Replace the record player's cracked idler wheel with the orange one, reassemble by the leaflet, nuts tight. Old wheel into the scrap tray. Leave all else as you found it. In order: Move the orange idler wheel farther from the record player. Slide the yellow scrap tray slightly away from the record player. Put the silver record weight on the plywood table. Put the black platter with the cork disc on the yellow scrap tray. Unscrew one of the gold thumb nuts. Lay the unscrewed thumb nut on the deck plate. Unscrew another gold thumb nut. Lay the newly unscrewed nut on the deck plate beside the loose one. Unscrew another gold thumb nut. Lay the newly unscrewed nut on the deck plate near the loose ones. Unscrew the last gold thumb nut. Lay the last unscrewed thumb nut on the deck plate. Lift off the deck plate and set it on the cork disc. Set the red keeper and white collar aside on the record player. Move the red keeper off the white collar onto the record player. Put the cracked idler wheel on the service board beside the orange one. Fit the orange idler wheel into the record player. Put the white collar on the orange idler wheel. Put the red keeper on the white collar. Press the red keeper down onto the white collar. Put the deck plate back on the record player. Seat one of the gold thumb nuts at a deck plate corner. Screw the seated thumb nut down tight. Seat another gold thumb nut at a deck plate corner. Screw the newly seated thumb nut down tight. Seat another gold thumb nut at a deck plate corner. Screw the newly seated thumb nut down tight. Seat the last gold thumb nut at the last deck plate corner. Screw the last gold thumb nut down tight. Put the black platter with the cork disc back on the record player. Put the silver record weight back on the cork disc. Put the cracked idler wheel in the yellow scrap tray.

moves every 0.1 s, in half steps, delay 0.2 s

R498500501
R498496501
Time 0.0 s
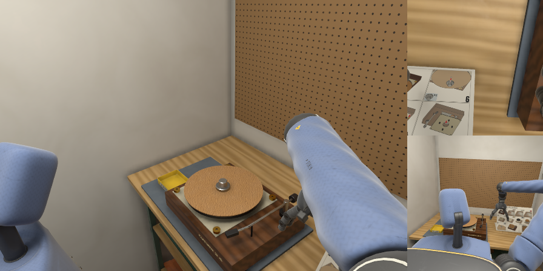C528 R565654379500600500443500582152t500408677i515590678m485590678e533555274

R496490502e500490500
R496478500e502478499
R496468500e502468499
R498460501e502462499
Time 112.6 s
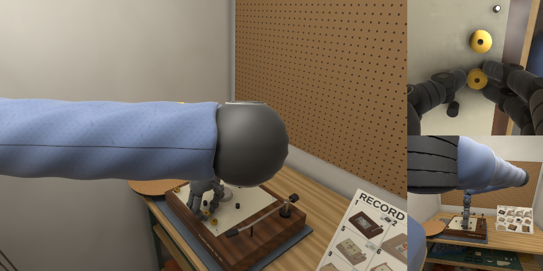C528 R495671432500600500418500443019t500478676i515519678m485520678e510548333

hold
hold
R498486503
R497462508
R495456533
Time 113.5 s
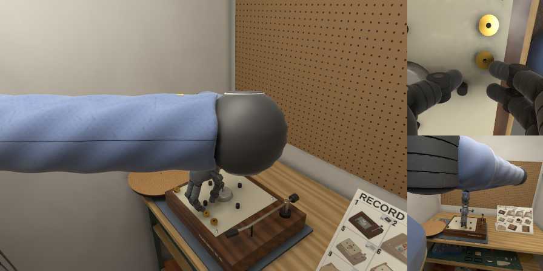C528 R494664439500600500418500443030t500473677i515525678m485526678e510545339

R512498607e489492606
R527498603e485492596
R541500596e482476594
R556498591e482472591
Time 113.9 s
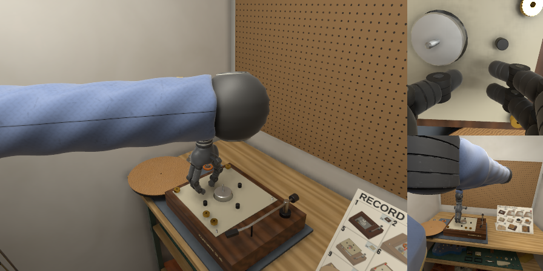C528 R495664462500600499418499443030t500473677i515525678m485526678e509544362

R564500587
R568502585
R570500582
R561504570
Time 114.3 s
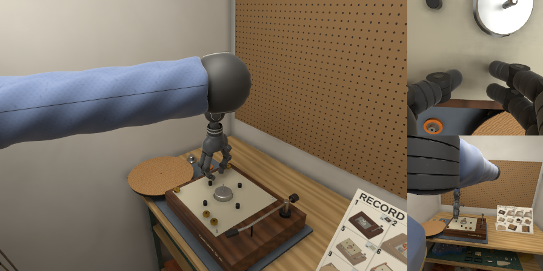C528 R507664482499600499418499443030t500473677i515525678m485526678e504541382

R547510556
R530522535
R512532515
R496530492
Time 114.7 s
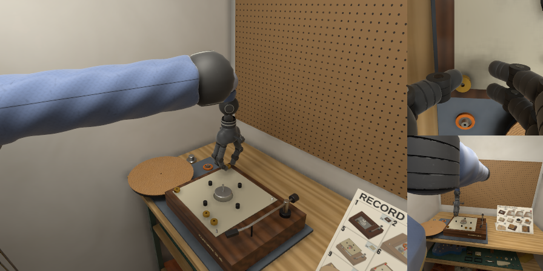C528 R520665498499600499418498443030t500473677i515525678m485526678e498544399

R483514472
R462502491e506496485
R435498546e480498540
R450498580
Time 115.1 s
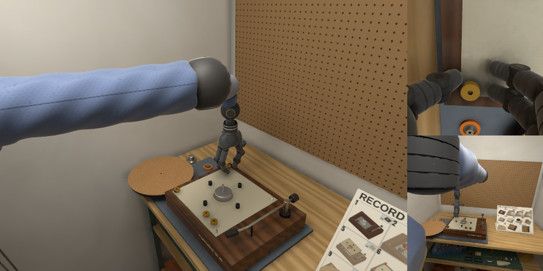C528 R520670498500600500418499443030t500473677i515525678m485526678e498547399

R492504579499496502500t500508499
R550504522t500504499
R574498448t500501500
R548500412
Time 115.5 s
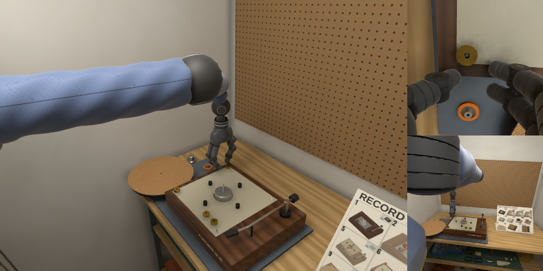C528 R514670510500600500418500443031t500472677i515525678m485526678e492547410

R494500426
R445502482m500496499
R419498549
R446498579
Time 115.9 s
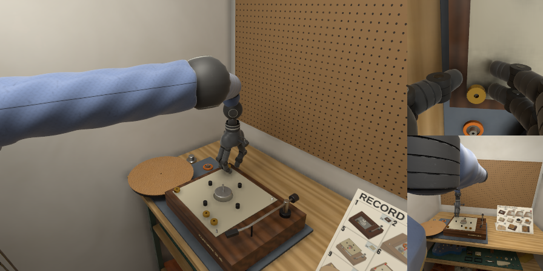C528 R522670497500600500418500443031t500473677i515526678m485527678e497546399

R493506575t500508498
R553504519t500503499e477504538
R574498448
R549496432
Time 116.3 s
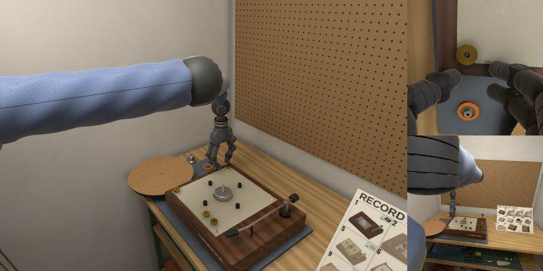C528 R514670510500600500418500443031t500472677i515526678m485526678e492548410

R494498477
R463502516m500494499
R470500519
R491498503m500499500
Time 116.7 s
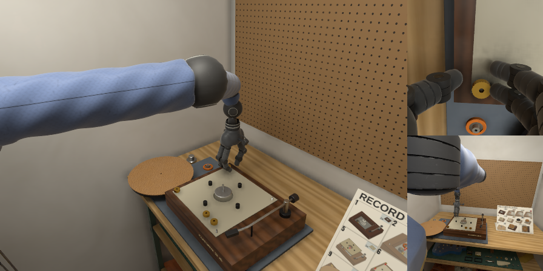C528 R522670502499600500418500443031t500473676i515526678m485528678e495547404

hold
hold
R498498467
R494498445
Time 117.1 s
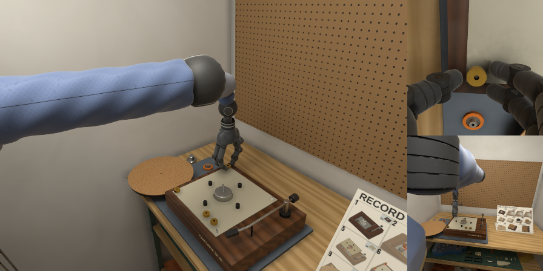C528 R519670504500600500418500443030t500473676i515526678m485525678e494547405

R468498490
R442498557
R471500582t500501500
R527508557
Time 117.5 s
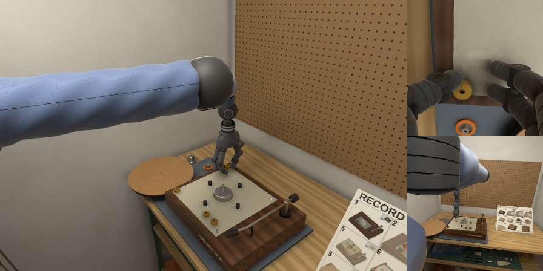C528 R518670499500600500418500443031t500472677i515526678m485525678e497546399

R571500485e496498507
R567498422
R525500413i500493499
R467506449
